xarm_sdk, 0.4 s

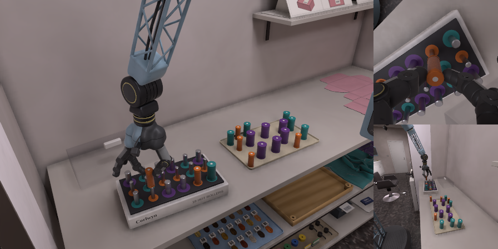R 645 426 176, 4 4 -100, 70 71 6, 19, tips 0 -23 175, 30 95 176, 0 19 177, -30 95 176. Camera -17 663 750, 74 -43 -52, -53 -85 -5
arm.set_servo_cartesian([645.1, 426.4, 175.8, 176.5, -0.2, 135.1])
arm.set_gripper_position(106)
arm.move_thumb(0.0, -23.4, 175.2)
arm.move_index(30.3, 95.0, 176.4)
arm.move_middle(0.0, 18.8, 177.3)
arm.move_ring(-30.3, 95.0, 176.4)

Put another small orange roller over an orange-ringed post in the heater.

arm.set_servo_cartesian([644.3, 426.2, 139.4, 176.4, -0.1, 135.1])
arm.set_gripper_position(25)
arm.move_thumb(0.0, -13.1, 171.6)
arm.move_index(30.3, 94.9, 176.5)
arm.move_middle(0.0, 3.1, 171.2)
arm.move_ring(-30.3, 94.9, 176.5)
